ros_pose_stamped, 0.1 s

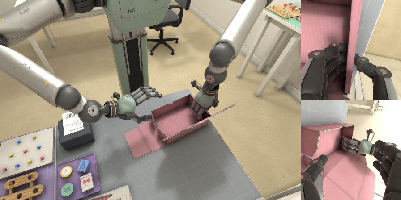R 470 -132 152, 2 92 -38, -24 38 90, 93, tips 0 -57 145, 23 54 147, 0 54 147, -23 54 147. L 531 93 36, 0 0 -100, -3 100 0, 4, tips 0 9 143, 23 -12 146, 0 -12 146, -23 -13 146. Base. Camera 846 -313 686, -58 27 -77, 45 89 -2
right_pose: {position: {x: 0.4701, y: -0.1317, z: 0.1522}, orientation: {x: -0.095, y: 0.826, z: 0.550, w: 0.074}}
right_gripper: {position: 0.0934}
right_thumb: {thumb_x: 0.0000, thumb_y: -0.0570, thumb_z: 0.1447}
right_index: {index_x: 0.0230, index_y: 0.0541, index_z: 0.1468}
right_middle: {middle_x: 0.0000, middle_y: 0.0541, middle_z: 0.1465}
right_ring: {ring_x: -0.0230, ring_y: 0.0538, ring_z: 0.1469}
left_pose: {position: {x: 0.5306, y: 0.0928, z: 0.0358}, orientation: {x: 0.016, y: -1.000, z: 0.001, w: 0.001}}
left_gripper: {position: 0.0037}
left_thumb: {thumb_x: 0.0000, thumb_y: 0.0091, thumb_z: 0.1426}
left_index: {index_x: 0.0230, index_y: -0.0119, index_z: 0.1460}
left_middle: {middle_x: 0.0000, middle_y: -0.0123, middle_z: 0.1461}
left_ring: {ring_x: -0.0230, ring_y: -0.0127, ring_z: 0.1461}
base: {forward: 0.0000, left: 0.0000, turn_left: 0.000}

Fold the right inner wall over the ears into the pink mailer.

right_pose: {position: {x: 0.4781, y: -0.1412, z: 0.1199}, orientation: {x: -0.040, y: 0.841, z: 0.538, w: 0.026}}
right_gripper: {position: 0.0930}
right_thumb: {thumb_x: 0.0000, thumb_y: -0.0569, thumb_z: 0.1451}
right_index: {index_x: 0.0230, index_y: 0.0544, index_z: 0.1467}
right_middle: {middle_x: 0.0000, middle_y: 0.0545, middle_z: 0.1465}
right_ring: {ring_x: -0.0230, ring_y: 0.0541, ring_z: 0.1469}
left_pose: {position: {x: 0.5306, y: 0.0931, z: 0.0358}, orientation: {x: 0.015, y: -1.000, z: 0.000, w: 0.002}}
left_gripper: {position: 0.0004}
left_thumb: {thumb_x: 0.0000, thumb_y: -0.0100, thumb_z: 0.1318}
left_index: {index_x: 0.0230, index_y: 0.0018, index_z: 0.1401}
left_middle: {middle_x: 0.0000, middle_y: 0.0013, middle_z: 0.1403}
left_ring: {ring_x: -0.0230, ring_y: -0.0017, ring_z: 0.1411}
base: {forward: 0.0000, left: -0.0001, turn_left: 0.000}
